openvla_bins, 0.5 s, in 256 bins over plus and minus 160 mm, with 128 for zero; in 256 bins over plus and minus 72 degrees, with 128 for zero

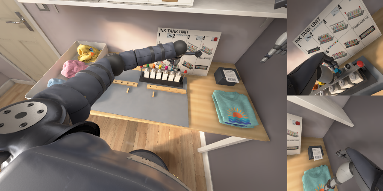R 527 -169 448, 0 56 83, 81 -49 32, 96, tips 15 -12 123, 21 106 124, 4 106 125, -13 107 122, -28 104 102. L 199 -192 719, 0 56 83, -19 81 -55, 9, tips 15 -35 124, 24 -60 125, 6 -59 125, -11 -43 56, -22 -42 51. Base. Head 27 56. Camera 619, 0 -56 -83

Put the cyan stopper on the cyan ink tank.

128 128 128 128 128 128 255 128 128 128 128 128 128 128 128 128 128 128 128 128 128 128 128 129 130 128 128 128 40 128 140 131 129 121 129 128 120 130 128 128 128 128 128 128 128 128 128 128 128
